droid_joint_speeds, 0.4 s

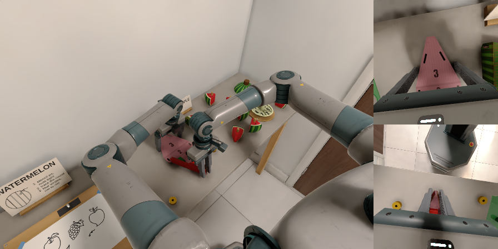R joints 82 11 -100 104 -92 83 -105, 465 26 33, -15 -5 -99, -31 95 0, 23. L joints 73 21 -85 82 66 -85 -102, 696 97 14, 13 4 -99, 30 -96 0, 120. Torso joints 662. Base. Camera 79 299 798, 63 -30 -72, -42 -91 1

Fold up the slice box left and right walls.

[0.00, 0.00, 0.00, 0.00, 0.00, 0.00, 0.00, 0.84, 0.00, 0.00, 0.00, 0.00, 0.00, 0.00, 0.00, 0.11, 0.000, 0.000, 0.000, 0.000]
